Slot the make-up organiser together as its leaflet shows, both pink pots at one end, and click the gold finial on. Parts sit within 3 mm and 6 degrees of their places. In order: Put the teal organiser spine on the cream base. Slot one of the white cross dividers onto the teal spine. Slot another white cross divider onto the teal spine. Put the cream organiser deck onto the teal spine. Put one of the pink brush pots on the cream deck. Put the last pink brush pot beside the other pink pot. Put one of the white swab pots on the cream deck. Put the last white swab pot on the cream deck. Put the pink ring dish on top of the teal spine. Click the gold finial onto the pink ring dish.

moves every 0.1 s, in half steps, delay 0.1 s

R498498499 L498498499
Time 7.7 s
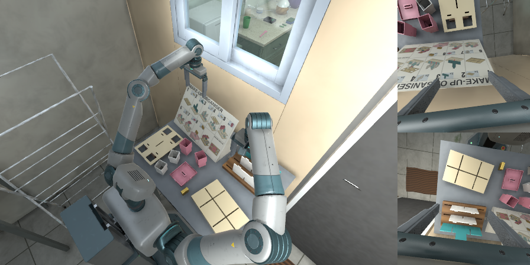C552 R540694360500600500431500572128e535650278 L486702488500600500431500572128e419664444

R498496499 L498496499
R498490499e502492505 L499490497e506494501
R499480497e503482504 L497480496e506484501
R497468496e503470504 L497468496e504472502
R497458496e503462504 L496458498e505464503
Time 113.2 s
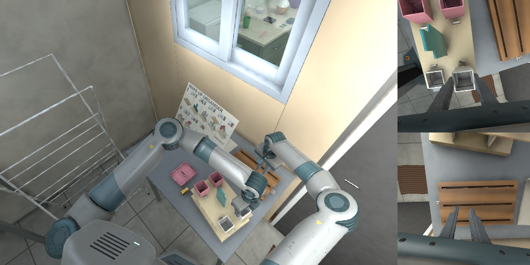C552 R571743377500600500444500583028e588650297 L538731324500600500583500556051e465644362

L496512498
L496512498e506504496
L496512498e506504496
L498510499e505508498
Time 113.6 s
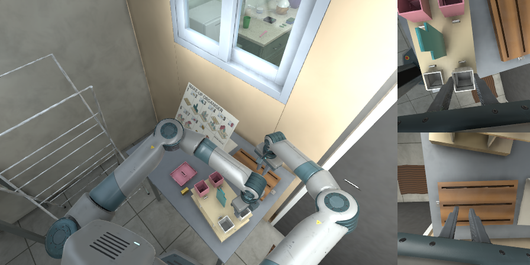C552 R571743377500600500444500583028e588650297 L538734324500600499583500556051e465646363

L498510499
L496512498
L496512498500500500500
L496512498
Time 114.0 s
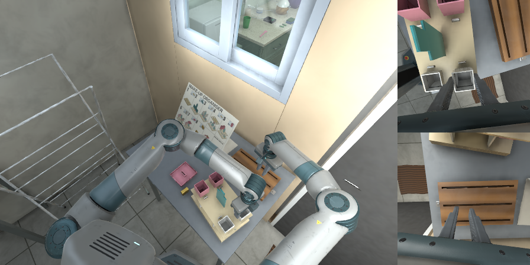C552 R571743377500600500444500583028e588650297 L538736324500600499583500556051e465647362

L498512499
L498512499
L496512498
L496512498
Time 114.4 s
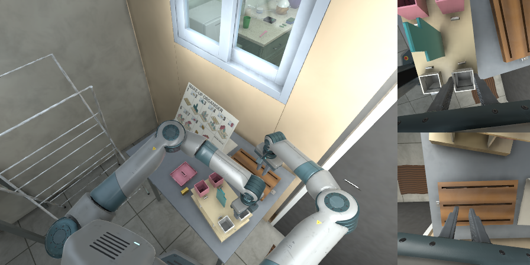C552 R571743377500600500444500583028e588650297 L538739324500600499583501556051e466648362

L496512498
L498510499
hold
L496498498
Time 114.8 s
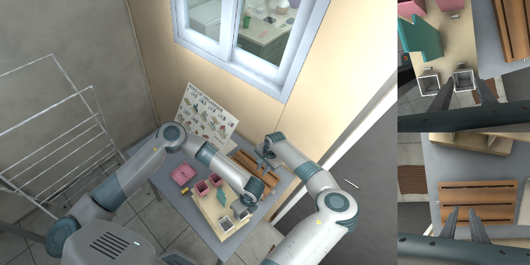C552 R571743377500600500444500583028e588650297 L538741324500600499583501556051e466650363

hold
hold
L498498499
hold
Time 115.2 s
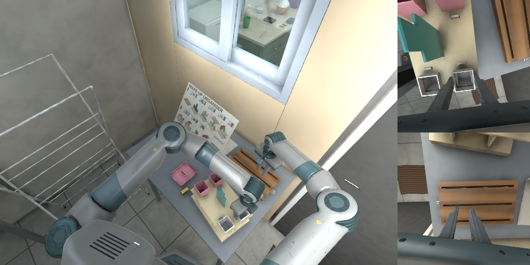C552 R571743377500600500444500583028e588650297 L538741324500600500583500556051e466650363

hold
L498498499500500500517
hold
hold
L496488498
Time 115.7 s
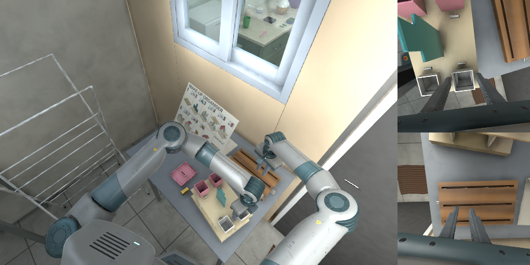C552 R571743377500600500444500583028e588650297 L538741324500600500583501556068e466650362

L496474498
L496448500500496500500
L492426503500490500505
L478406516500474500500e469442509
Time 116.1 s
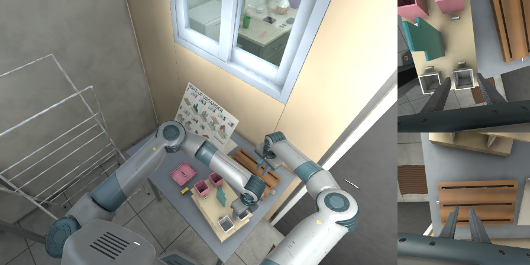C552 R571743377500600500444500583028e588650297 L538738324500600500583501556068e466648363

L459396533500458500507e448430519
L441390551500448500500e427424528
L427390560500446500506e415426531
L421396568500446500500e405432533
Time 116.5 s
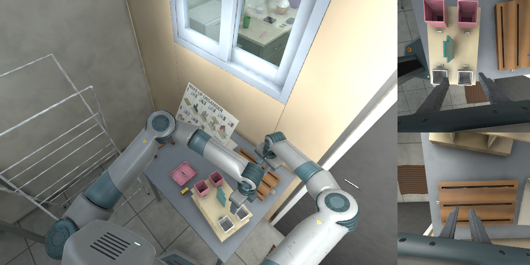C552 R571743377500600500444500583028e588650297 L533720329500600500569500572079e457636365

L418408569500448500506e403442532
L419434567499450502500e409458530
L423462564499454502507e417474527
L418496569499454502500e417492532
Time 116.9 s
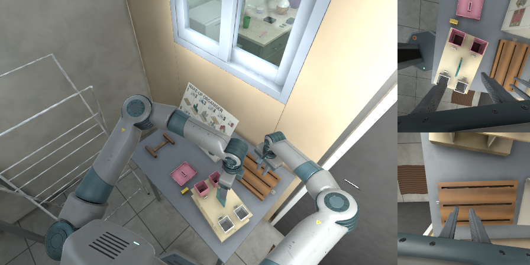C552 R571743377500600500444500583028e588650297 L519704341501600500542500591091e440624371

L412524577500450500508e410506537
L401542585500444500500e403516541
L395554588502442501507e400522539
L394558590499440502500e400526535
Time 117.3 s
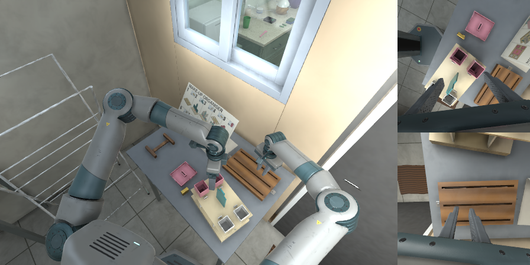C552 R571743377500600500444500583028e588650297 L505706354501600500513500599106e423623377

L397562589499440502506
L405568582500444500500
L415576571502450501504
L425594561502454501500
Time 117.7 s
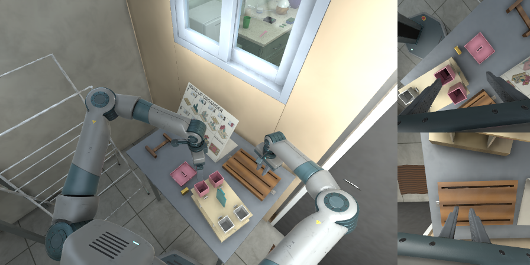C552 R571743377500600500444500583028e589650296 L487717371501600499477501597119e405628383

L437610553502458501503e460558522
L444620545500460500500e471564521
L450620542500462500500e477566520
L456610534500464500500e480562517
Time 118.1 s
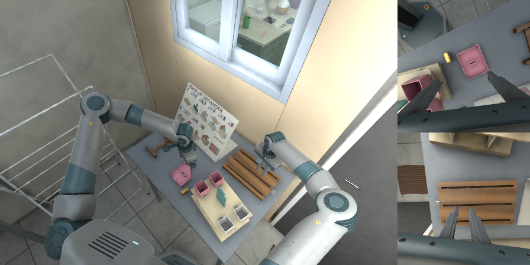C552 R570743377500600500444500583028e589650296 L475736381500600500451500587126e396637387

L463594529502466501500e491556513
L476568517502474501500
L488546510502482501500
L495526502500490500500
